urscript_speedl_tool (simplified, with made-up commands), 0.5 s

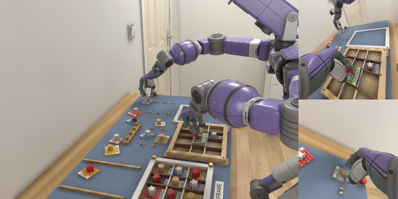R -30 479 1290, 0 100 0, -84 0 54, 29, tips 15 25 124, 24 69 125, 6 69 125, -10 40 66. L 155 465 836, 18 98 5, 47 -3 -88, 10, tips 15 -34 124, 24 -59 126, 6 -58 125, -10 -43 55. Base. Camera 531, -2 37 93, 100 5 0

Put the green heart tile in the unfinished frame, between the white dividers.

right: speedl(in_tool([0.000, -0.001, 0.016, 0.00, 0.00, 0.00]), a=5)
right: rq_move(178)
right: set_thumb([0.000, 0.000, 0.000])
right: set_index([0.000, 0.000, 0.000])
right: set_middle([0.000, 0.000, 0.000])
right: set_ring([0.000, 0.000, 0.000])
left: speedl(in_tool([-0.005, -0.002, 0.015, 0.06, 0.01, -0.01]), a=5)
left: rq_move(255)
left: set_thumb([0.000, 0.000, 0.000])
left: set_index([0.000, 0.000, 0.000])
left: set_middle([0.000, 0.000, 0.000])
left: set_ring([0.000, 0.000, 0.000])
set_base([0.000, 0.000, 0.000])
